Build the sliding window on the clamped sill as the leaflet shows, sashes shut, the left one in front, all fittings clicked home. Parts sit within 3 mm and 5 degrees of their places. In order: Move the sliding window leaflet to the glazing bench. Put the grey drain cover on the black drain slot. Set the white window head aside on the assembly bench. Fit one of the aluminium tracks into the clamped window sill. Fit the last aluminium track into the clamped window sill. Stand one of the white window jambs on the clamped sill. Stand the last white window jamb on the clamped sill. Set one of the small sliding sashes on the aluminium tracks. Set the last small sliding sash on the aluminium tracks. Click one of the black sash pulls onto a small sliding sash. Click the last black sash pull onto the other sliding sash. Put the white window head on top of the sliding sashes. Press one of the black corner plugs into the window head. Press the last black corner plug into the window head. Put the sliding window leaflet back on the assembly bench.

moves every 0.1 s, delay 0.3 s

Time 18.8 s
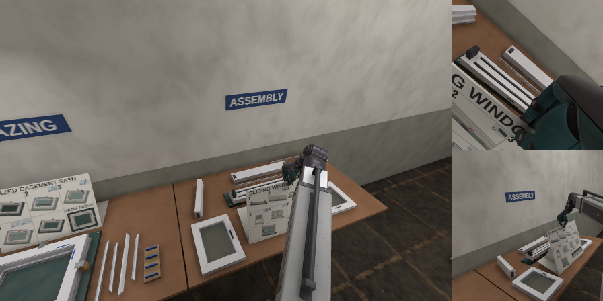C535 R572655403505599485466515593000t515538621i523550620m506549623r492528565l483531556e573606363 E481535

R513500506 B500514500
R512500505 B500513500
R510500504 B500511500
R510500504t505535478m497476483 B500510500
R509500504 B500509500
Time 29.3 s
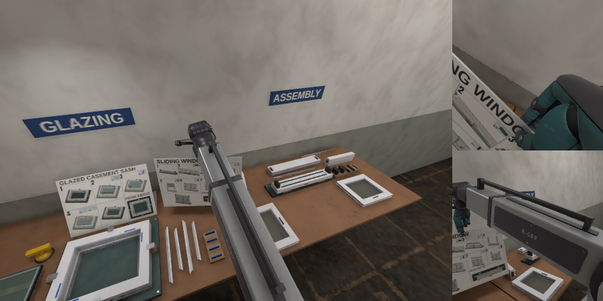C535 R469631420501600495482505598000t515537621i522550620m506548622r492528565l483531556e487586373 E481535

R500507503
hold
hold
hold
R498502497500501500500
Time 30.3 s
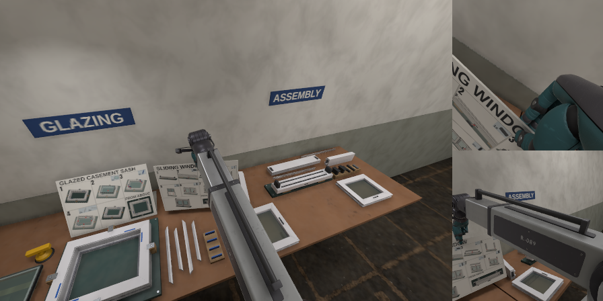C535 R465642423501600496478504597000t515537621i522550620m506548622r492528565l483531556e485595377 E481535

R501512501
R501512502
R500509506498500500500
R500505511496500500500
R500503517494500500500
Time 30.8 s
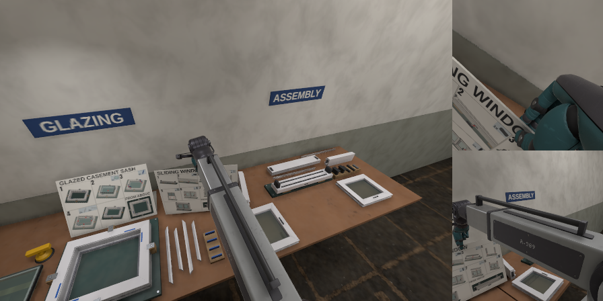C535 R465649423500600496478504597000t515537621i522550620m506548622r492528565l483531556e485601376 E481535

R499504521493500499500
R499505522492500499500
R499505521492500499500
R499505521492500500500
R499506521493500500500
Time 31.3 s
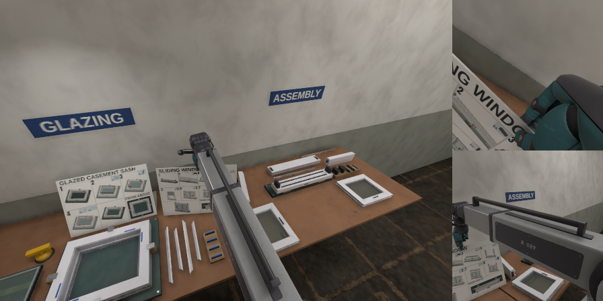C535 R465652431501599486478514597000t515537621i522550620m506548622r492528565l483531556e484602387 E481535

R499506520493500499500
R499507519492500499500
R499508520493500499500
R499508519493500500500
R499506516494500500500
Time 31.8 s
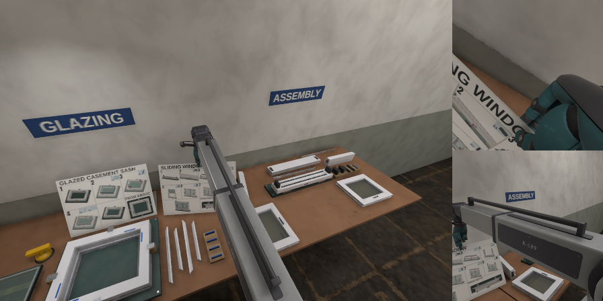C535 R464656441502595470478529593000t515537621i522550620m506548622r492528565l483531556e481603406 E481535

R500505512496500499500
R500503506498500500500
hold
R501499500500500500500
hold
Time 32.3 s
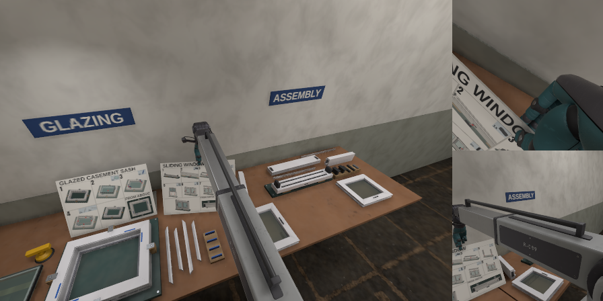C535 R463660449503592460479540589000t515537621i522550620m506548622r492528565l483531556e479605421 E481535

R500500500t500528486i497487494m498483489
Rt500510496i499496498m499494496r500500499
Rt500499500i499500500m500501500r500500501l501500500
Ri498501500r499500500l500500499
Ri499500500m500501500r500500499l499500500
Rt500500499i499501500r500500499l500500501
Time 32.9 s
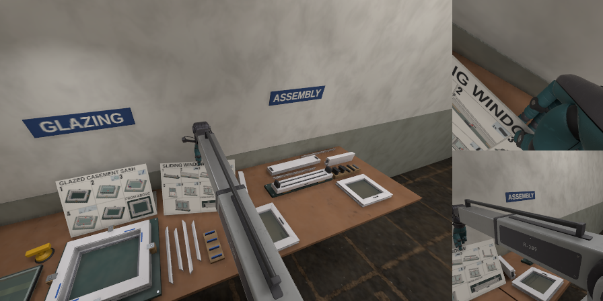C535 R463660449503591460479540589000t515536621i524551620m506548622r492528565l483531556e479605422 E481535

Rt499498500i500502501m500503500l500500501
Rt499494500i500508502m500509500r500500503l501499504
Rt500491500i501511502m501514500r500500505l500500508
Rt500491500i501513501m500515500r500502508l500500506
Rt500491500i501513500m500514500r500501506l500501508
Rt500491501i500511500m500511500l500501505
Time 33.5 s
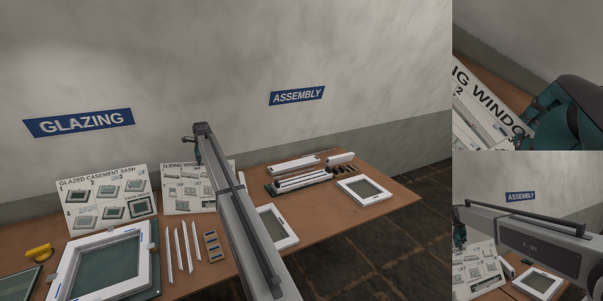C535 R463660449503591460479540589010t515531621i523557622m506556623r492528567l483531558e479605422 E481535

Rt500495501m500507500r500501503l500502504
Ri500504500r500501503l500501502
Rt500501500l500501502
Rr499501502l500500502
Rl500500503
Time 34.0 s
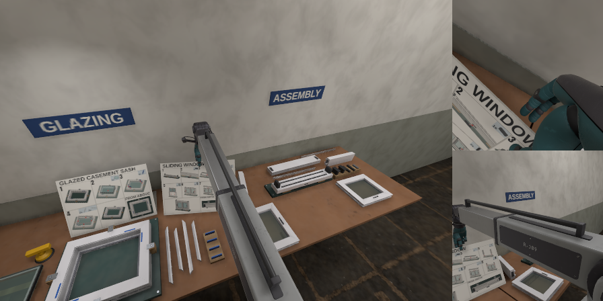C535 R463660449503591460479540589040t515519622i523574623m506574623r492530575l482532567e479605422 E481535

Rl500500502
hold
Rl500500501
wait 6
R500495502
R500490504
R500487506
R500486507
R500488506
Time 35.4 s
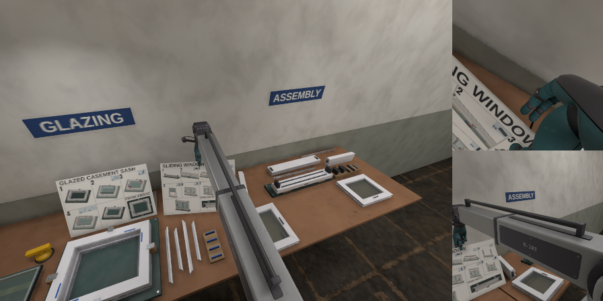C535 R463659449503591460479540589040t515520622i523575623m506575623r491531578l482532570e479604422 E481535

R501490505
R501494503
hold
hold
hold
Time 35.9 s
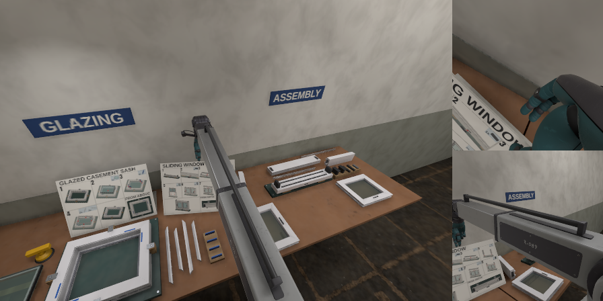C535 R463652452503591460479540589040t515520622i523575623m506575623r491531578l482532570e479598425 E481535

Rt500497501i499504501m500497499
Rt500488502i497514500m499488495
Rt500478501i495522497m499474482
Rt501475499i495523495m500467469
Rt501481498i495515496m501475471
Rt500490498m501490487
Rm501496493
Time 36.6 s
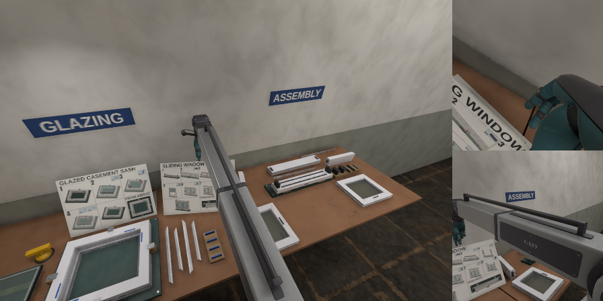C535 R463652452503591460479540589054t515504624i520593622m505555612r491531578l482532570e479598425 E481535

hold
R501498500t500502500i500499500m500499496
R503492500501499501500t500506500i500495501
R506486499504497502500t500509500i499493502
R511486490508495504500t500511500i499491503
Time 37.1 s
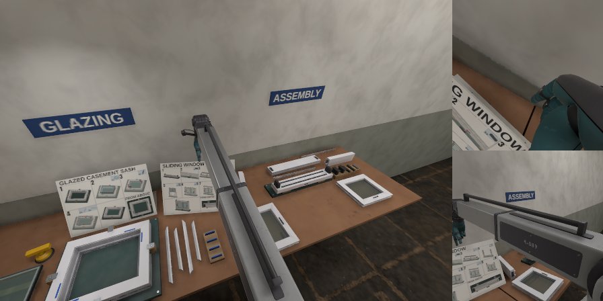C535 R463652452503591460479540589064t515491622i516603619m506536588r491531578l482532570e479598425 E481535

R515490480511493506500t500511500
R517497471513492507500t500510500i500494501
R516503465512492507500t500503500i500493501
R513511461510493507500t500501500i500497501
R512518459508494508500t500501500i500497501
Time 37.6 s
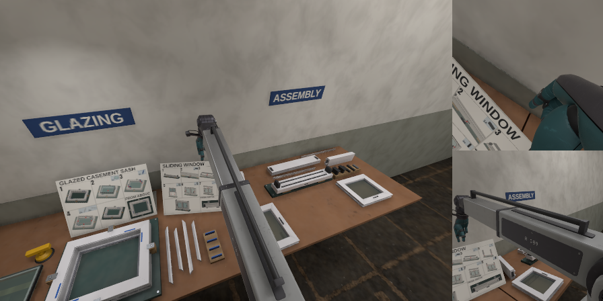C535 R468646447500596473468526591045t515505622i515593621m506537587r491531578l482532570e486595415 E481535

R515525459505495508500i500496501
R518530462502497508500
R520530467499499508500t500502500
R520527470499500507500t500509500i500490501m500499499r500500498l501500499
R516520478499500505500t500498500i499500500m500500501r500500499l500500501
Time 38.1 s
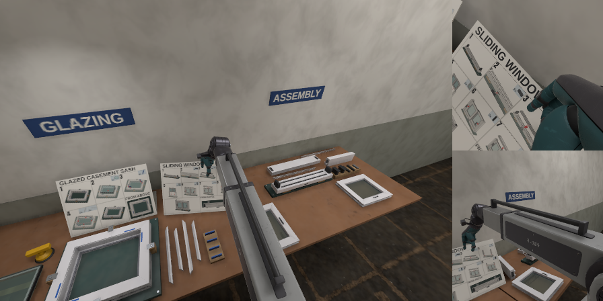C535 R475655425488599488455505589038t515508622i515586623m506537587r491531578l482532570e502606386 E481535

R510513485499500504500t500499500i500501500m500500501
R506507494t501508499i501491500m500499498r500499498l501500499
R502502499t500499500i500502500m500500499r501500500l501501501
Rt500498500
Rm500501501
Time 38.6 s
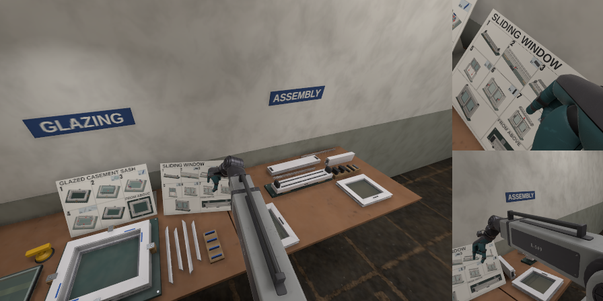C535 R483667412477596488455501589034t515510622i515583623m506536587r491531578l481532570e514619371 E481535

Rr499500500l500500501 E502501
E519510
Ri500501500 E548526
E575541
E586547
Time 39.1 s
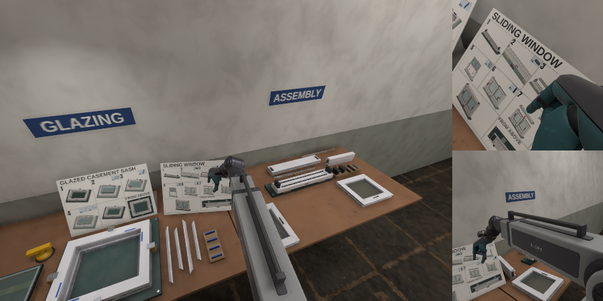C535 R483667412477596487455501589035t515510622i515584623m506537586r491531578l482532571e515620371 E481535

E575541
hold
hold
hold
hold
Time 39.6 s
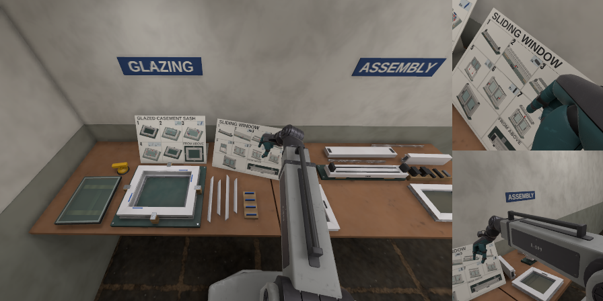C545 R546662411474596496490501599035t515510622i515585623m506537586r491531578l481532571e561615361 E502547

hold
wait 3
B500498500
B500494500
B501489500
B501484500
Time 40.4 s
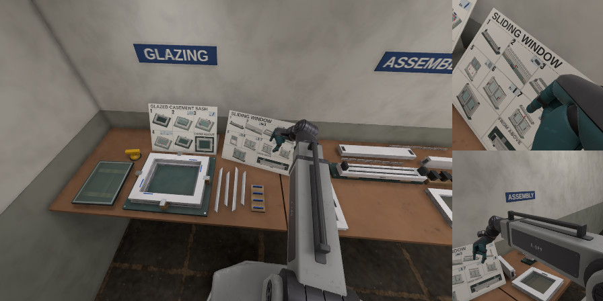C548 R558664406474596498496501600035t515510622i515585623m506537586r491531578l481532571e570617355 E505548

B501480500
B502477500
B502473500
R501500501 B502469500
B502465500
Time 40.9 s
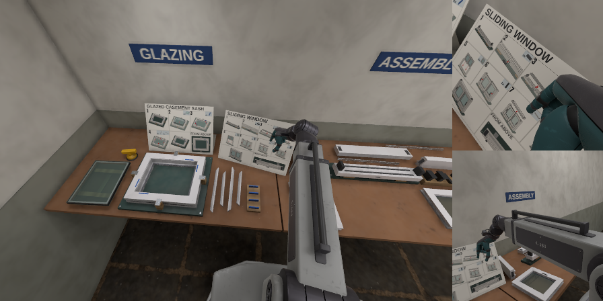C548 R558662404474597498497501600035t515510622i515585623m506537586r491531579l481532571e570615353 E505548

B502461500
B503457500
B503454500
B503451500
B503448499
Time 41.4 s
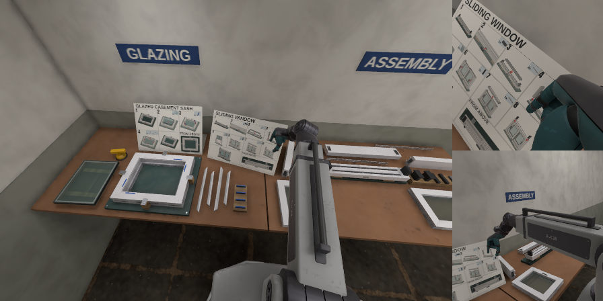C548 R560660408474597498496501600035t515510622i515585623m506537586r491531579l481532571e572613358 E505548

B504445499
B504442500
B504440500
B504437500
B504435500
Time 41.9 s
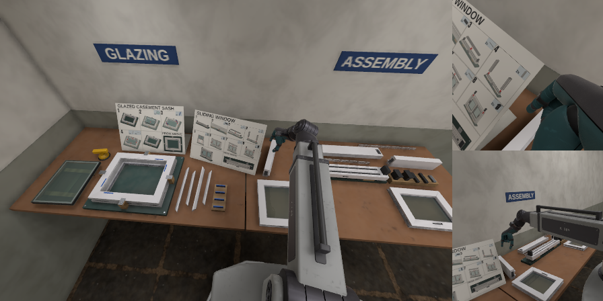C549 R562664404474597498495501600035t515510622i515585623m506537586r491531579l481532571e575617353 E505548

B504433500
B504431500
B505430500
B505429500
B505428500
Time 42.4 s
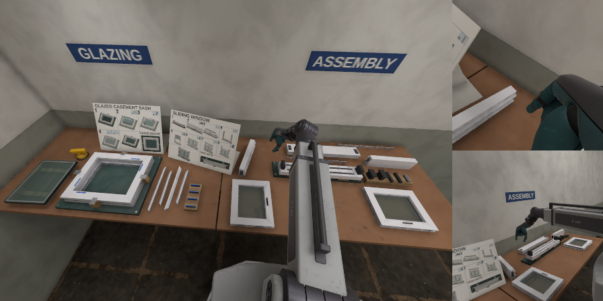C548 R562668402474596498496501600035t515510622i515585623m506537586r491531579l481532571e574621352 E505548

B504427500
B504427500
B505426499
B505426499
B505426500
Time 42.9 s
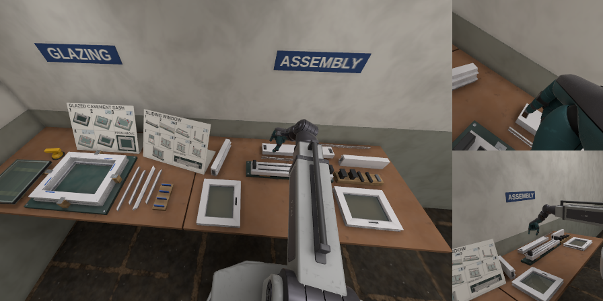C547 R565663408474596498497501600035t515510622i515585623m506537586r491531579l481532571e577616357 E505548

B505427500
B505427500
B504428500
B504429500
B504431500
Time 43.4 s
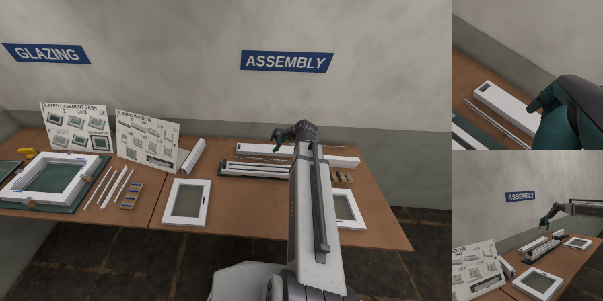C547 R563661407474596498496501600035t515510622i515585623m506537586r491531579l481532571e574614356 E505548

B505433500
B505435500
B504436500
B503438500
B504441499
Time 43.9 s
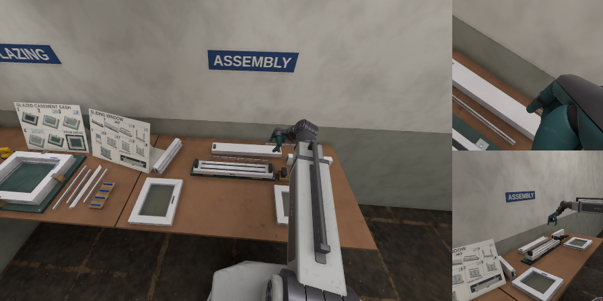C548 R565661405474596498496501600035t515510622i515585623m506537586r491531579l481532571e576614355 E505548

B504444499
B503447500
B503450500
B503453500
B503456500
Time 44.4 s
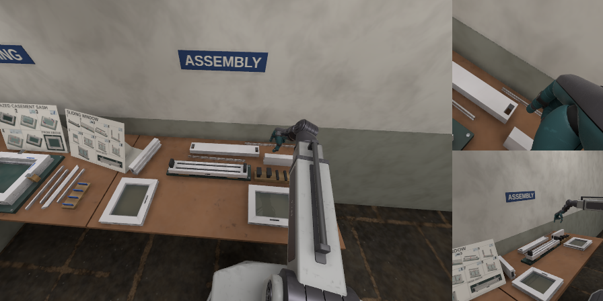C547 R563661405474596498497501600035t515510622i515585623m506537586r491531579l481532571e575614355 E505548

B503459500
B502463500
B502467500
B502471500
B502476500
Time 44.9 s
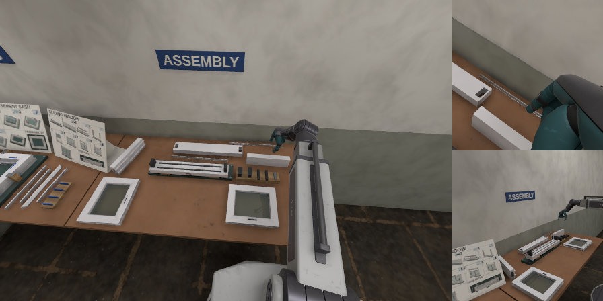C549 R561663410474596498496501600035t515510622i515585623m506537586r491531579l481532571e573616359 E505548

B501479500
B501483500
B501487500
B500492500
B500496500
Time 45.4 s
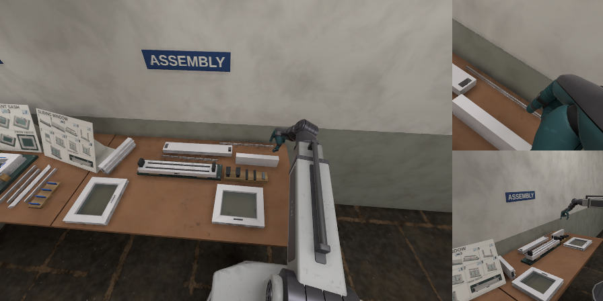C548 R559663406474596498497501600035t515510622i515585623m506537586r491531579l481532571e571616355 E505548

hold
hold
hold
hold
R498506500501501502500
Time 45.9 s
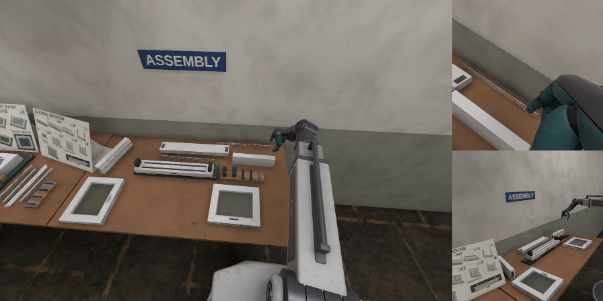C548 R560659403474596498495501600035t515510622i515585623m506537586r491531579l481532571e572612353 E505548

R496514499503502505500
R495522498504503508500
R496529497505504511500
R499534496504504513500
R500537494503504515500
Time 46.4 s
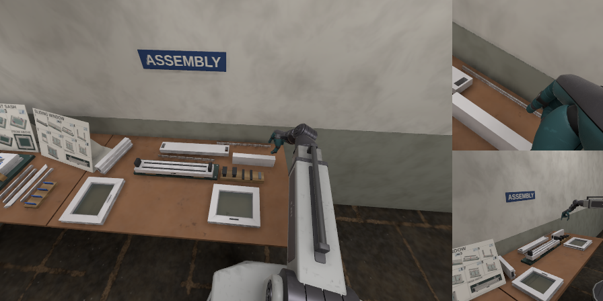C548 R558663403469595501498498600035t515510622i515585623m506537586r491531579l481532571e572615351 E505548

R498536490501504516500
R496533487499502516500
R494530485498501516500
R493528484497500515500
R493527484497500514500
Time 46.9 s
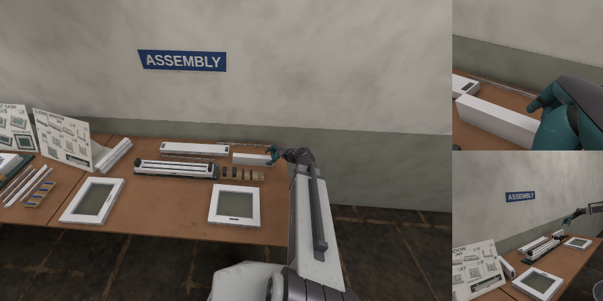C548 R556681399445583509506494600035t515510622i515585623m506537587r491531579l481532571e577636344 E505548

R494526487498500512500
R496521492499500508500
R498516497500500504500
R500509499
hold
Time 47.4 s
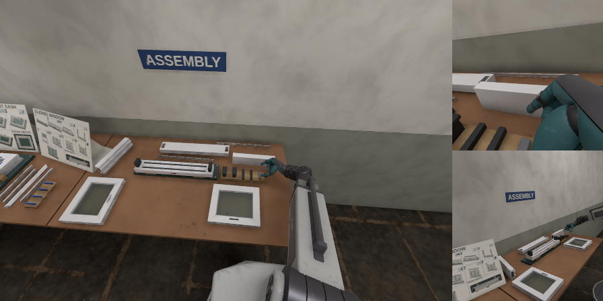C548 R551696391425566506508499600035t515510622i515585623m506537587r491531579l481532571e581654339 E505548

hold
hold
R499505501
R498510500
R498512500
R499512500
